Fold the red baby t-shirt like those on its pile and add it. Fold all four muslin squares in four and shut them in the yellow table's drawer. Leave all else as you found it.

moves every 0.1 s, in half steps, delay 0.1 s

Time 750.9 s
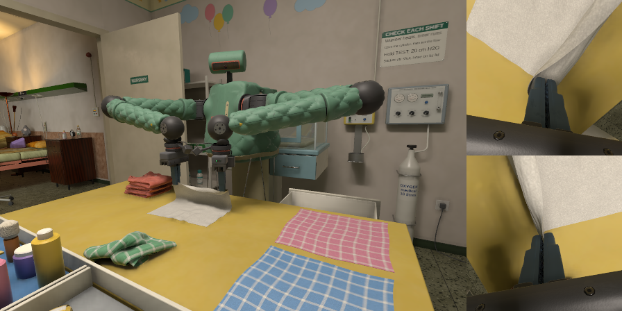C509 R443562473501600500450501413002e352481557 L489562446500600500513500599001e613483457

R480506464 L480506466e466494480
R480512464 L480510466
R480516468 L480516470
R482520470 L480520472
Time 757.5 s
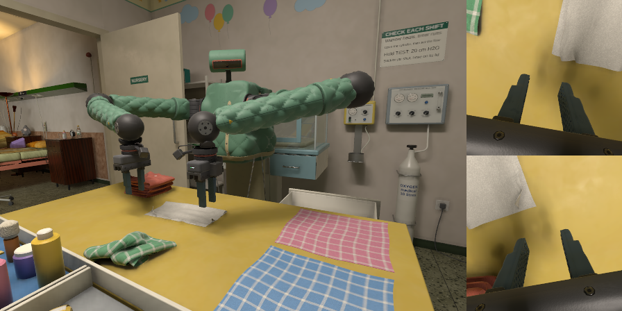C509 R416560444500600500449500414040e342479544 L481560412501600500550500586036e599477448

R450496543500508500500 L440498523500510500500 B506501522
R450496543500508500500 L440496523500508500500 B506502523
R450498543500510500500e470502536 L440496523500508500500e438502477 B506502523
R449498545500510500500 L438496523500510500500e436498477 B506501524
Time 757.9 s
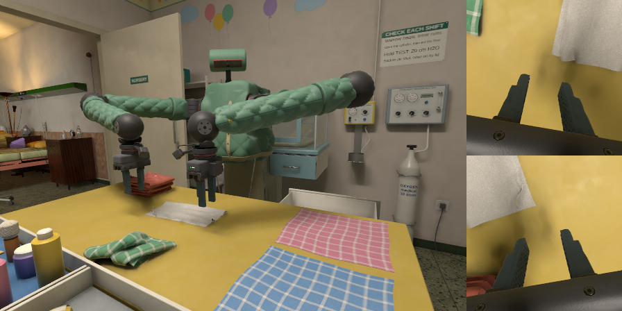C509 R415559444500600500450500414040e337479541 L481560412501600500550499587036e599477447

R447496547500510500500 L436496525500510500500 B507501524
R447496547500510500500 L432496525500510500500 B507501524
R445496545500510500500 L432496525500510500500 B507502525
R445498547500510500500e467504544 L434498525500510500500e434506477 B506502526
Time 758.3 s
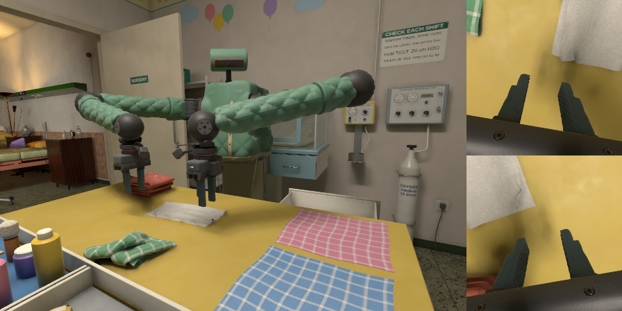C509 R415559444500600499449499414040e333478537 L480559412501600500551499586036e599476447

R445498549502510500500e465500546 L434498525500510502500e436504479 B507501525
R445496549500510500500 L432496527500510502500e430502477 B507501525
R443498549500510500500 L430496527500510500500e430506477 B507502526
R443498549500510500500 L428496525498510500500 B507502526
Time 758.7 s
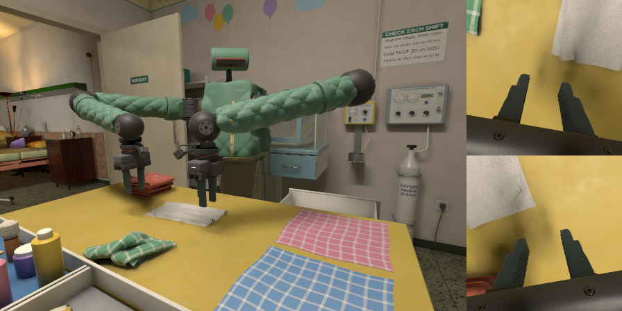C509 R416559444500600499449499414040e330477533 L481560412500600501550499586036e599476447

R445496549500510500500 L430498525500510500500 B507501526
R443498551500510500500 L430498527500510500500 B507501527
R443498549502510500500e467504550 L430496527500510500500e432506479 B507502527
R445498549502510502500e469502548 L434496525500510500500e432508479 B507502526
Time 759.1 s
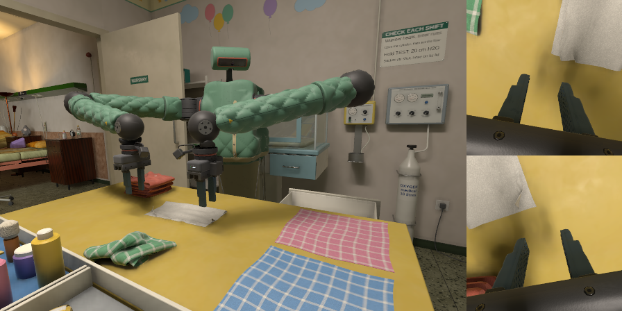C509 R416560444500600499450499413040e326478530 L481560412501600500550499587036e599477448

R445496547500510502500e469504550 L434498525500510500500e432508479 B507501526
R447496549500510500500e467508554 L434500525500510500500e436508481 B507501526
R445496547500510500500e469506552 L432496525500510500500 B507502525
R447498547500510500500 L434496525500510502500 B507502525
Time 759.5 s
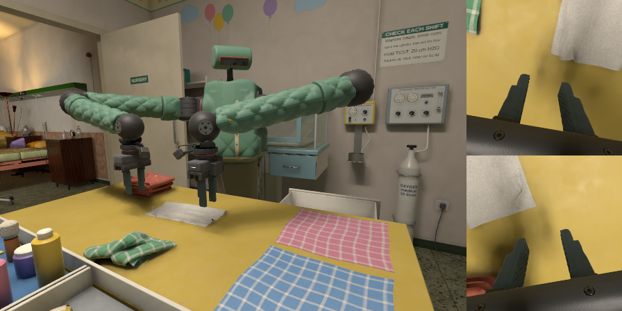C509 R416559444500600500450500413040e323477527 L481560412501600500550499587036e599476448

R449496547500510500500 L436498525500510502500 B507501525
R449498547500510500500 L438500525500510500500 B507501526
R449496545500510500500 L436496523498510500500 B507501525
R449496545502510502500 L438496523498510500500 B507502524
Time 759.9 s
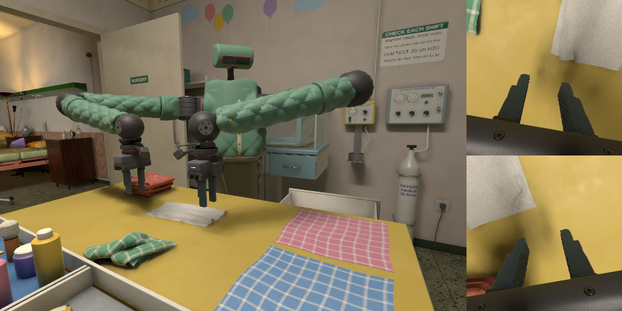C509 R416560444500600499450499413040e321478524 L481560412501600500550499587036e599477449

R451496545502510502500 L440496523500510500500e436510483 B506502523
R452496543500510500500e475502552 L442496521500510502500e442506485 B506501523
R453496545500510500500 L442496523500510502500 B506501523
R454496541500508500500 L442496523500508500500 B506501522
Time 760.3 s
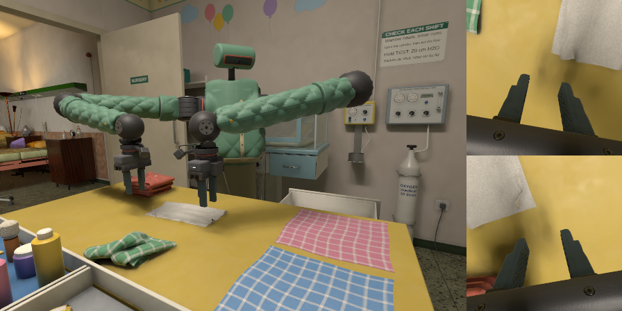C509 R416559444500600500450500414040e320480522 L481560412500600500550500587036e599477450

R454498541500508500500 L444498523500508500500 B506501522
R456498537500508500500 L448498521500508500500 B506501521
R458498536500508500500 L448498519500508500500e448510487 B506501520
R458496536500508502500 L450498519500508500500e446504487 B506501520
